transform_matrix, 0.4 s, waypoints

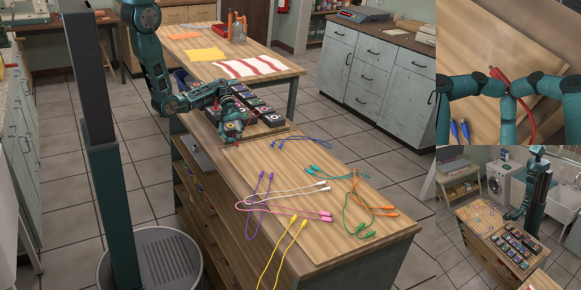R 398 -87 932, 0 -46 -89, 0 89 -46, 6, tips 0 -12 135, 10 6 136, -10 6 136. Base. Camera -161 -1193 1717, 33 77 -54, 92 -39 1
matrix: -1.000 0.000 -0.002 0.398 0.001 0.890 -0.456 -0.087 0.001 -0.456 -0.890 0.932; gripper: 0.006; thumb: 0.000 -0.012 0.135; index: 0.010 0.006 0.136; middle: -0.010 0.006 0.136
base: 0.000 0.000 0.000

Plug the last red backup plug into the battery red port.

matrix: -0.998 0.028 0.053 0.401 0.001 0.891 -0.454 -0.084 -0.060 -0.454 -0.889 0.944; gripper: 0.000; thumb: 0.000 -0.009 0.133; index: 0.004 0.002 0.132; middle: -0.004 0.002 0.132
